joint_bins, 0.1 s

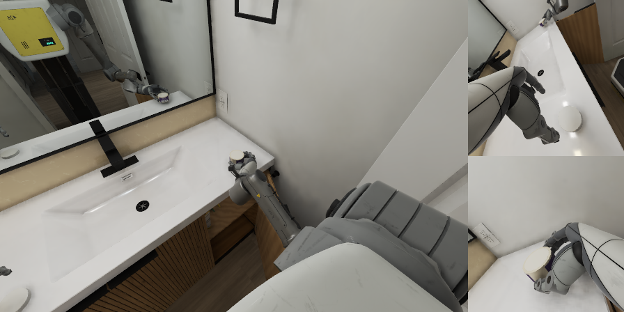R joints -5 11 11 109 139 50 -54, 586 -477 467, 91 -15 -38, -14 -99 7, 61, tips 12 12 134, 26 90 135, 7 88 134, -11 47 60. L joints 43 69 -56 77 -60 59 103, 596 348 544, 0 0 -100, -23 97 0, 57, tips 11 -1 134, 16 -101 136, 7 -47 80, -11 -43 72. Torso joints 846. Camera 118 -52 1102, 54 -46 -70, -65 -76 0

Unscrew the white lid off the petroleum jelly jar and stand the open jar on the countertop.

128 128 128 128 128 128 128 113 128 128 128 128 128 128 128 128 128 128 128 128 128 128 128 128 128 128 128 141 128 128 128 128 128 128 128 128 128 128 128 128 128
